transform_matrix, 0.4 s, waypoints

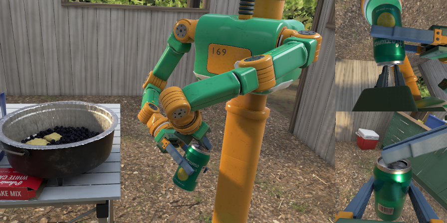R 319 35 77, 20 90 -38, 94 -7 34, 64. L 290 35 141, -72 -3 -69, -12 -98 17, 12. Camera 925 361 508, -76 -54 -37, -60 80 5
right matrix: -0.285 0.937 0.202 0.319 0.422 -0.067 0.904 0.035 0.861 0.343 -0.377 0.077; gripper: 0.064
left matrix: 0.682 -0.119 -0.722 0.290 -0.205 -0.978 -0.033 0.035 -0.702 0.170 -0.691 0.141; gripper: 0.012

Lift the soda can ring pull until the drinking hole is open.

right matrix: -0.333 0.918 0.214 0.321 0.429 -0.054 0.902 0.034 0.840 0.392 -0.376 0.076; gripper: 0.055
left matrix: 0.680 -0.120 -0.723 0.290 -0.205 -0.978 -0.031 0.035 -0.704 0.169 -0.690 0.144; gripper: 0.000
